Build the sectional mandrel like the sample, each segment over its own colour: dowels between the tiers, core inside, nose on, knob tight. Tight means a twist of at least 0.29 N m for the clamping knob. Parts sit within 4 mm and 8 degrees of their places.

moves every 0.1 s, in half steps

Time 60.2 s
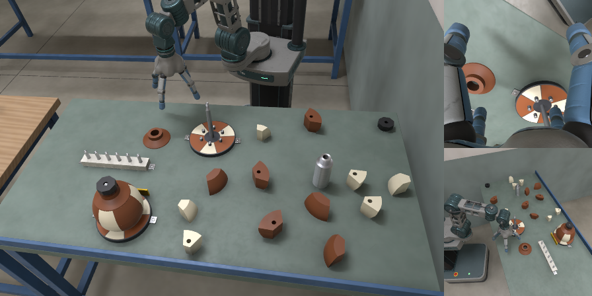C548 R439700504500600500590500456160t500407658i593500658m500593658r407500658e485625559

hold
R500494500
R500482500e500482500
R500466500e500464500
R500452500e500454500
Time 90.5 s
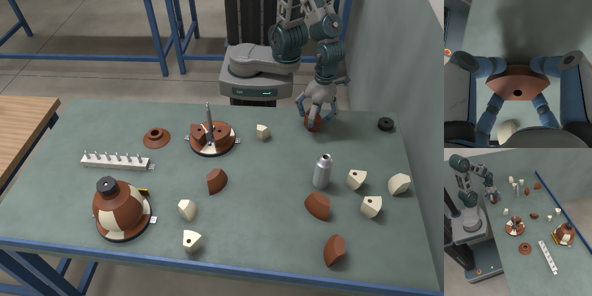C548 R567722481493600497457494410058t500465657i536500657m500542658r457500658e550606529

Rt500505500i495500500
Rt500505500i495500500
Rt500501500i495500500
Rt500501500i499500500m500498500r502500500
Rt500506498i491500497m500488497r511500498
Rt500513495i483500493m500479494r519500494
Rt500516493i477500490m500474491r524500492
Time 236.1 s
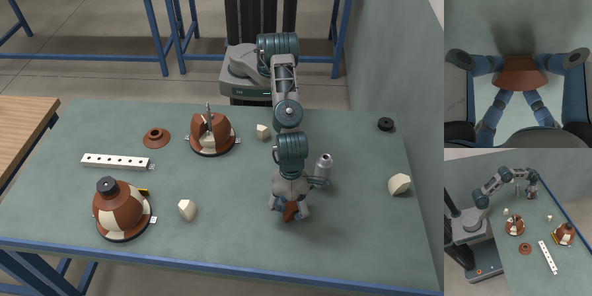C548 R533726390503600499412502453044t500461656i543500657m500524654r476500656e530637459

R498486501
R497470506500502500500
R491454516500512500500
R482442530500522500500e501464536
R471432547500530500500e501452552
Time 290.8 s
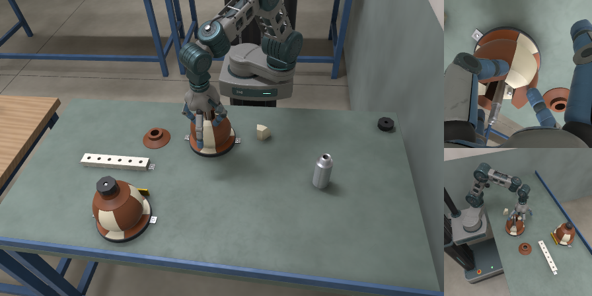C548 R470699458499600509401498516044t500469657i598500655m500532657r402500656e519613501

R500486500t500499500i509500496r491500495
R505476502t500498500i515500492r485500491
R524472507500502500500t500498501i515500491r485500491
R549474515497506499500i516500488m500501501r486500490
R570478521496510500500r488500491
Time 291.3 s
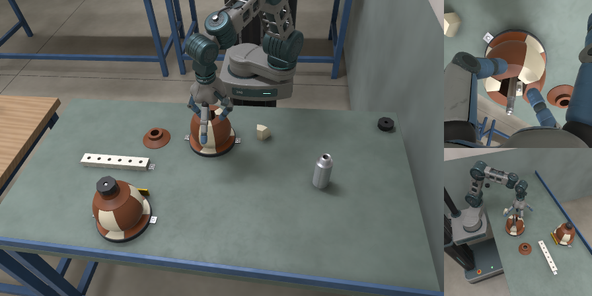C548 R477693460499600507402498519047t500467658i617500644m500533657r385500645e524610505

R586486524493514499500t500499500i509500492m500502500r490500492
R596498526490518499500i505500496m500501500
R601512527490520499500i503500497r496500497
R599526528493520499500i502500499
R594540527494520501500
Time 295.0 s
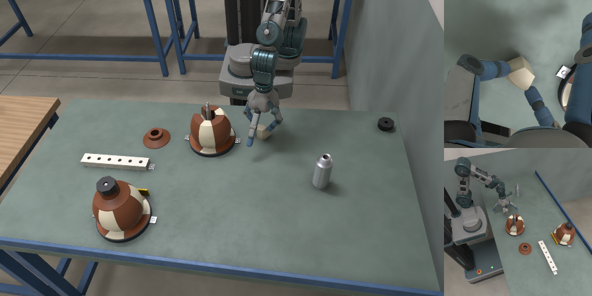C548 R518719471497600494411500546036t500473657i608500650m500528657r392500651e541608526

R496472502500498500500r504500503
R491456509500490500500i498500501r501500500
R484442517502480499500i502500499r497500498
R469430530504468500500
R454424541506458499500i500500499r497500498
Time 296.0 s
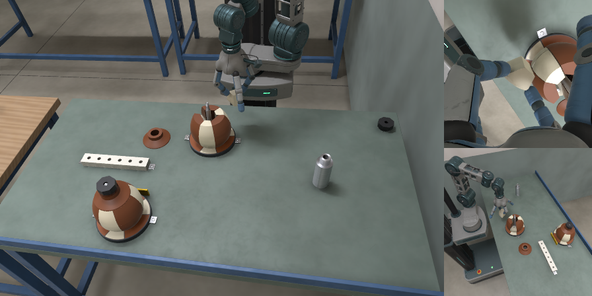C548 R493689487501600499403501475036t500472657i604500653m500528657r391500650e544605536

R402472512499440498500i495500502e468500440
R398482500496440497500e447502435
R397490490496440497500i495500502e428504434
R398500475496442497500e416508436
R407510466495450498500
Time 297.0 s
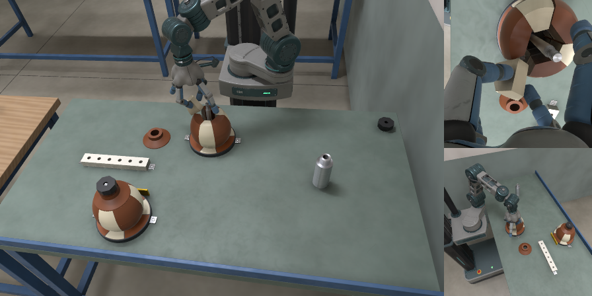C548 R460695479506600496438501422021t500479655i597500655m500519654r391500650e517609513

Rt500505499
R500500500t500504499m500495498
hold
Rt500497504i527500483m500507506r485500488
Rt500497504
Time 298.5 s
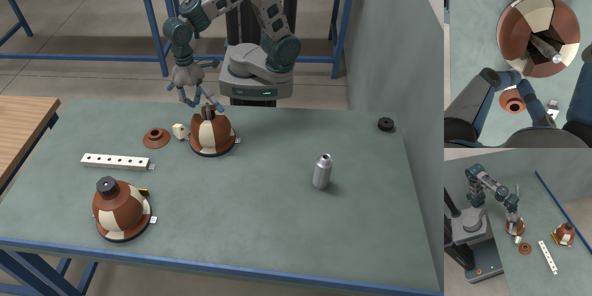C548 R459693479505600496438500422000t500493658i624500638m500510658r376500638e518609513

R482472505501486502500t500506496i499500501m500490495r501500501
R476476506499470503500t500505498i495500504m500493497r505500504
R470484507500456504500i494500505m500494497r505500505
R464492508503446505500
R464502508504440507500t500497499i499500501m500501498r501500501
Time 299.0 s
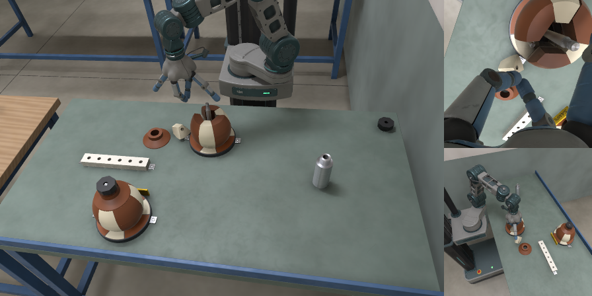C548 R452689481503600498469499405000t500494658i618500643m500509658r381500643e515609512

R462510509504438507500t500479501i503500498m500518500r498500498
R463520511501438506500t500468500i505500495m500530500r495500496
R464528508499438503500t500471499m500530500
R462534509491438496500t500482499i503500497
R465540510483438489500r498500498
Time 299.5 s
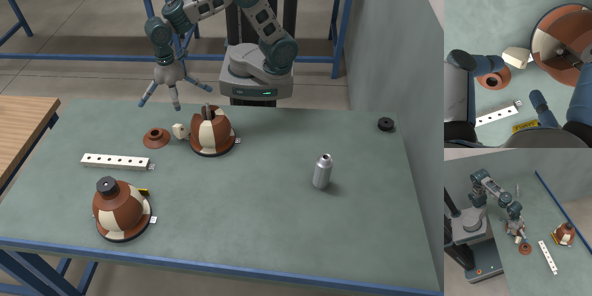C548 R442696484504600496527495404062t500460658i624500639m500540658r377500639e506612510

R466548509475438484500t500497500e424530511
R470554507471442484500
R479554507474450489500
R486550503477458494500
R495542498485474497500
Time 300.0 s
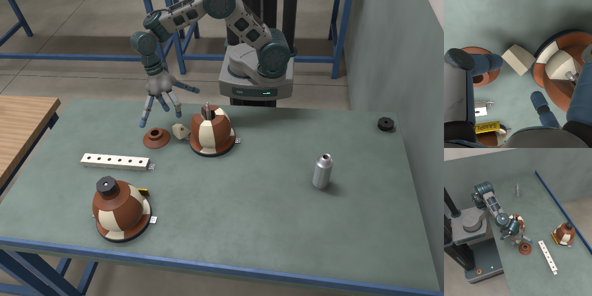C548 R436709485520596480566472430065t500458657i624500638m500542657r376500638e488620512

R501534497493490499500
R503520496
hold
hold
R502512499498500496500
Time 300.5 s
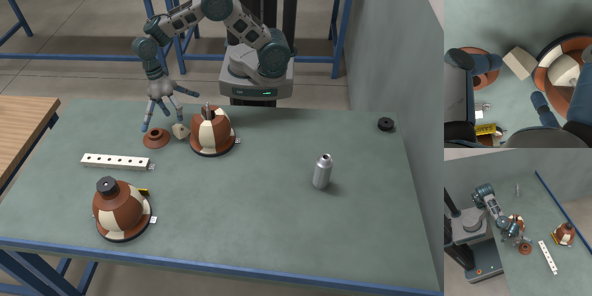C548 R437713484521596479567471432065t500458657i624500638m500542657r376500638e486622512

R504524498494502494500
R503534496491504491500
R503540496491504491500
R506540494494504494500
R509536491
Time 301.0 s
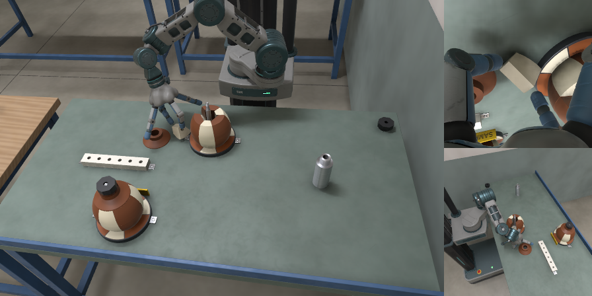C548 R438722483526593473563462432065t500458657i624500638m500542657r376500638e479626513

R510528493
R506520494
hold
hold
R500500500
Rt500505500m500495500
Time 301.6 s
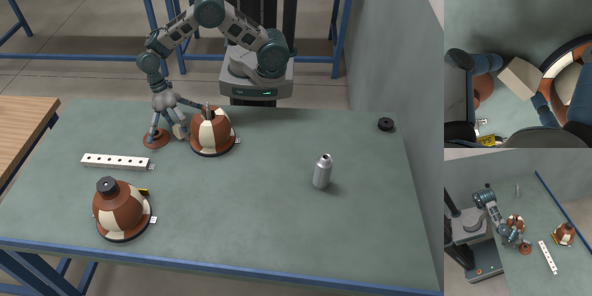C548 R439726482526593473563462432065t500458657i624500638m500542657r376500638e479628513

hold
Rt500505500m500495500
Rt500505500m500495500
Rt500505500m500495500
Rt500505500m500495500
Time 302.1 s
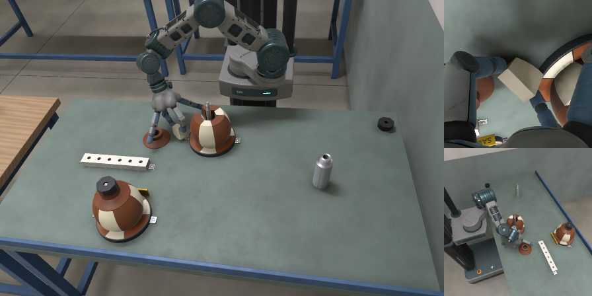C548 R439726482526593473563462432051t500465658i624500638m500536657r376500638e479628513

Rt500501499m500498499
Rt500504498i499500501m500494498r501500501
Rt500507497i495500504m500489496r505500504
Rt500508498i493500506m500488496r507500506
Ri493500506m500488496r507500506
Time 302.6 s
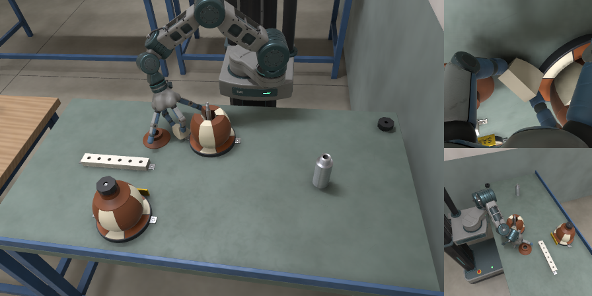C548 R439726482526593473563462432048t500467657i620500642m500534657r380500642e479628513

Rt500507498i493500505r507500505
Ri493500505r507500505
Ri493500505r507500505
Ri493500505r507500505
R498492501i493500505r507500505
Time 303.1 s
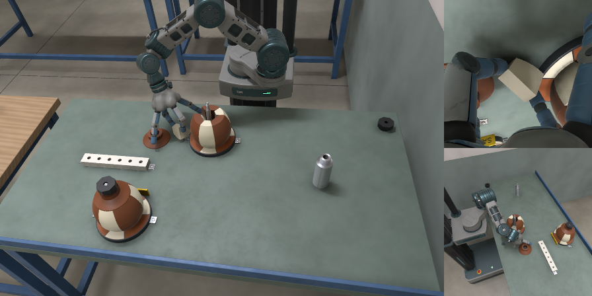C548 R439726482526593473563462432048t500467657i610500649m500534657r390500649e479628513

R494478506i493500504r507500504
R487462500502496504500
R476450486502490508500
R469442460509482516500i497500502m500488496r504500502
R463436436518476525500i496500502r504500502
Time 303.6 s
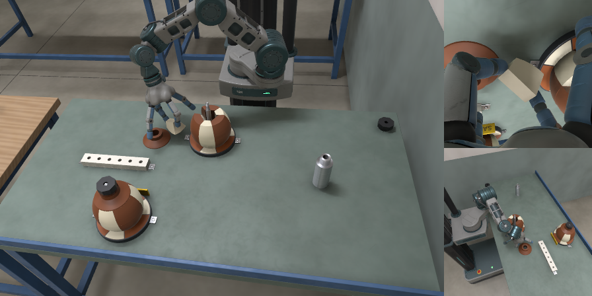C548 R434716479522595477570469435048t500467657i603500653m500534657r397500653e481625510

R467440413523472531500
R474448396527470533500i499500500r503500501
R487466384523466526500i499500500r503500501e531536418
R504484377512464514500i498500501
R517510380502464499500
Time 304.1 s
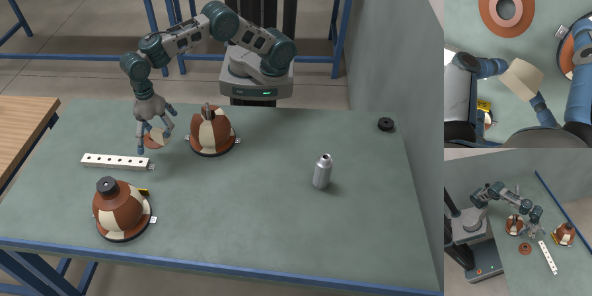C548 R429704452503600499590497456048t500467657i599500655m500534657r402500656e487630491

R526532388491466484500
R536550403486468474500
R545560419484472470500
R548562438483476473500
R543560454484480479500
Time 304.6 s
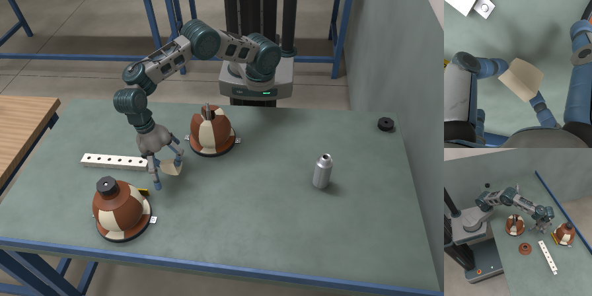C548 R439717427523597493596476484048t500467657i598500656m500534657r403500656e472636479

R530552472489486488500
R514544488494494494500
R505528497
R501512502
hold
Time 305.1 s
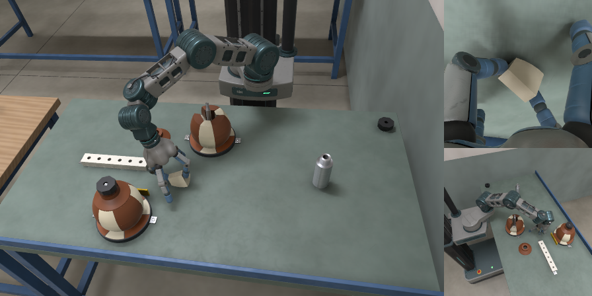C548 R443726423529595490595470491047t500467657i598500656m500534657r403500656e469641476

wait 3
Rt500505498m500491497
Rt500502499m500497499
Rt500499500m500501500
Rt500497500m500503500
Rt500495500m500505500
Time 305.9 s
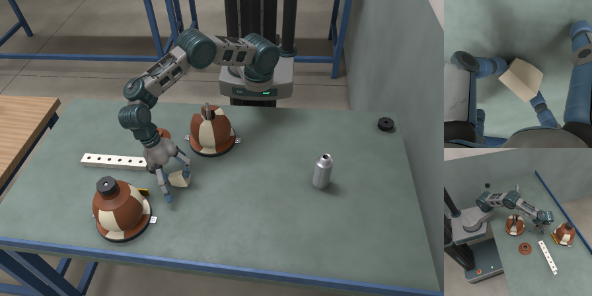C548 R443726424529595490595470491052t500465657i598500656m500536657r403500656e469641476

Rm500504500
Ri505500498r495500498
Ri515500491r484500491
Rt500499500i519500488r482500489
Ri517500488r483500489
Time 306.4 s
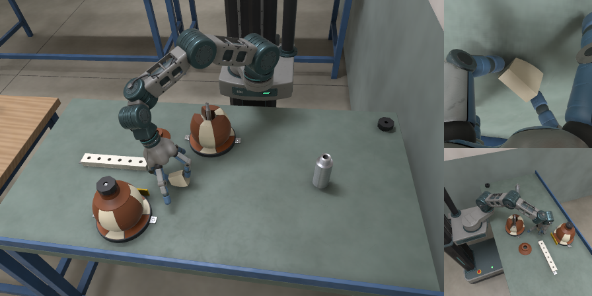C548 R443726424529595490595470491059t500461657i612500647m500539657r388500648e469641476

Ri513500490r488500491
Ri508500493r491500493
Ri505500495r495500495
R498498501i503500497m500501500r497500497
R494486501r498500498
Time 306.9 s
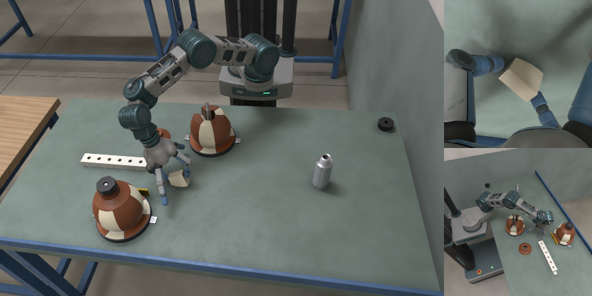C548 R443726424529595490595470491060t500461657i623500638m500539657r377500639e469641476

R490470503i501500500
R488460504501508502500
R490458503504516503500t500505500m500494500
R496468502509532504500t500500501m500498500
R501482502512548505500t500503499i499500501m500493498r502500502
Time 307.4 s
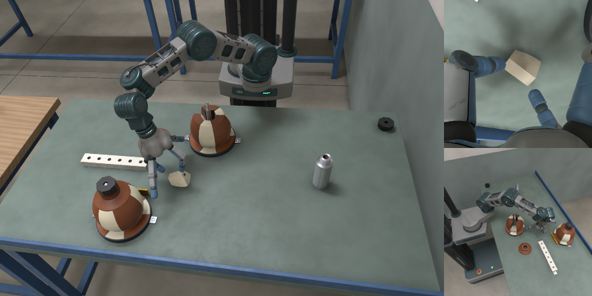C548 R440717424525596489592473473055t500463657i624500638m500537657r376500638e470635478

R506490499514554506500t500504500i500500499m500495500r499500500
R506492499516556505500i500500499m500496500
R507494496518558504500i501500499m500498501r499500499
R507494496519558501500t500504501m500497501
R510496497518556499500t500501500m500499500
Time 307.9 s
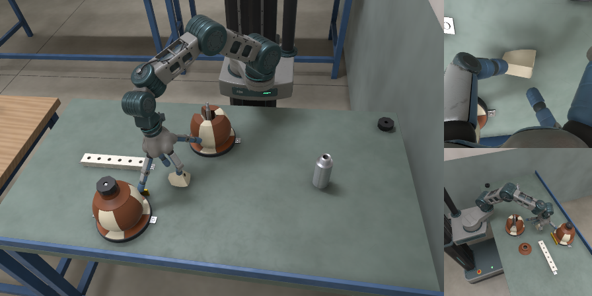C548 R442715424517598494565484426044t500469658i624500638m500531657r376500638e477631477

R507496496517558498500t500504499i497500503m500493498r503500503
R507496496516558496500t500508497i493500506m500488496r507500506
R505498497517556493500t500508497m500487496
R506500499515554490500t500498501i502500498m500503501r498500498
R506500499513552491500t500496502m500507503
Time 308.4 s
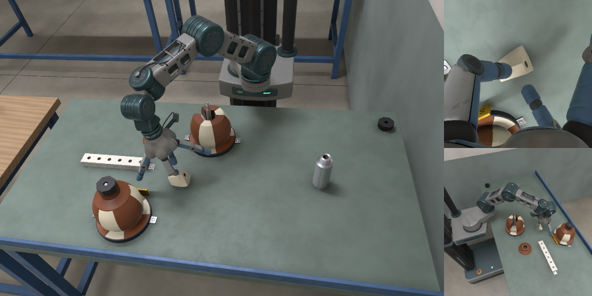C548 R444715423521598498518495402031t500473656i620500641m500523655r380500641e475630475

R504502500509546491500
R504502498507538492500t500499501
R500502500505526493500
R500504500503516494500r499500499
R503502501501508497500m500501500
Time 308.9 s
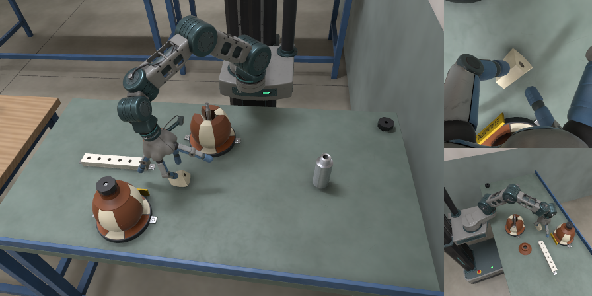C548 R445715423526597498491500400039t500471658i624500638m500528657r376500638e471630475

hold
hold
hold
R497500499
hold
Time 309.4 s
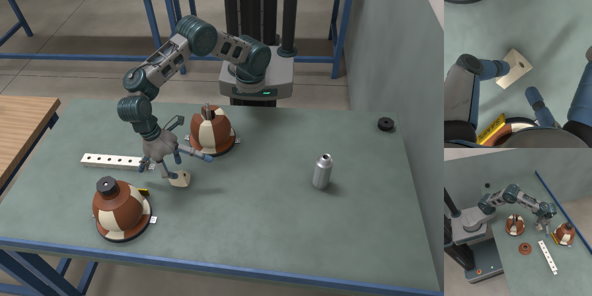C548 R445715423526597497490500400039t500471658i624500638m500529657r376500638e471630475

R500500500
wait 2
R500510500
R501520502500502500500
R503530501
R503534501
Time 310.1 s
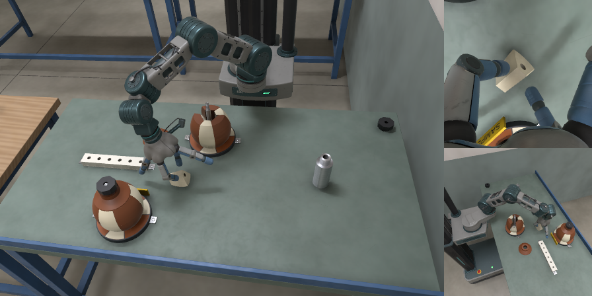C548 R445719423526597497490500401039t500471658i624500638m500529657r376500638e471631475

R503530501
R501524502500502500500e503516496
R500512500
R500504500500500500500
hold
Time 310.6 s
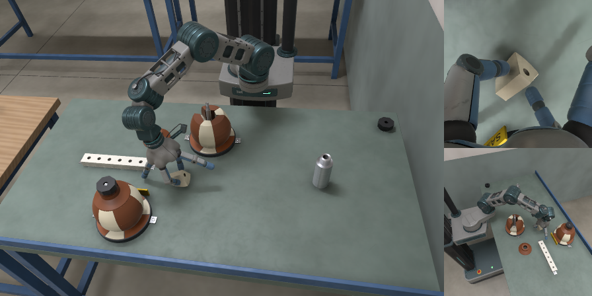C548 R445724423526596497489500401039t500471658i624500638m500529657r376500638e471634474

Rt500506500m500494500
Rt500503500m500498500
Rt500505498i498500502m500493498r502500502
Rt500505500i501500500m500495500r500500501
hold
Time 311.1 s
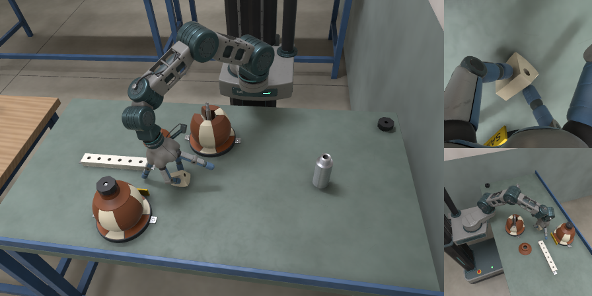C548 R445724423526596497489500401027t500477657i623500639m500523657r377500639e471634474

Rt500498501m500500501r499500499
Rt500501498i499500501m500496497r501500501
Rt500505496i496500504m500490494r504500503
Rt500509495i493500506m500486493r507500506
Rt500508497i493500506m500488495r507500506
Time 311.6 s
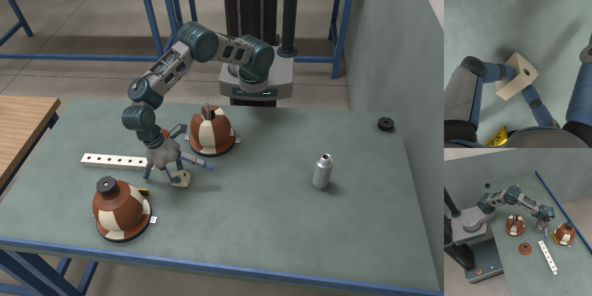C548 R445724423526596497489500401024t500478656i620500642m500521656r381500642e471634474

Ri493500505r507500505
Ri493500505r507500505
Ri493500505r507500505
Rt500508497i493500505m500488495r507500505
Ri493500505r507500505
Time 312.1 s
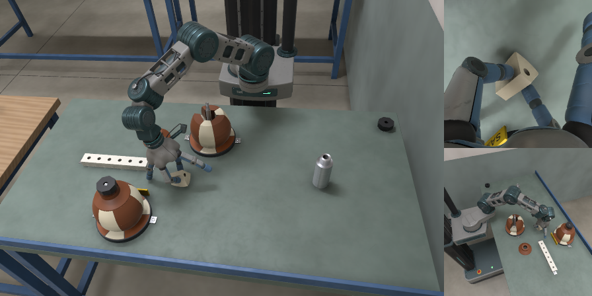C548 R445724423526596497489500401024t500479656i609500650m500521656r391500650e471634474

R502498499499500503500i493500504r507500504
R510496497502500517500
R519492497505500534500m500487494
R526490497506500545500i496500502r504500502
R522490499505500547500i495500502r505500502
